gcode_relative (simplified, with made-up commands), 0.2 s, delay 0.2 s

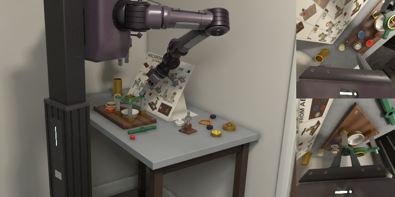R 312 -19 138, -31 55 -77, -87 -50 0, 28. L 387 199 241, 0 0 -100, -92 -38 0, 70. Base. Camera -944 -1235 630, 70 66 -29, 69 -72 2

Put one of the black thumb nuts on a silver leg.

T1 G91 G1 X0.3 Y0.0 Z-0.1 A0.0 B0.0 C0.0 S41.1
